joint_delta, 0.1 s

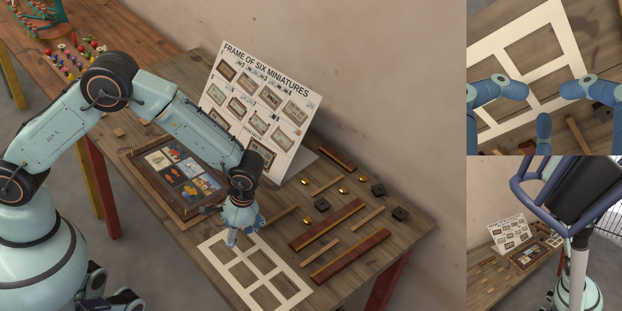R joints 59 34 93 14 54 -87, 257 -442 61, 1 9 -100, 95 31 4, 36, tips 0 -26 132, 23 13 133, -23 13 132. Torso joints 220. Base. Camera -368 -892 1075, 58 43 -69, 61 -80 1

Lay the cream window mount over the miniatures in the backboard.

R522530453506525529501i500500500m500500500 B500500500
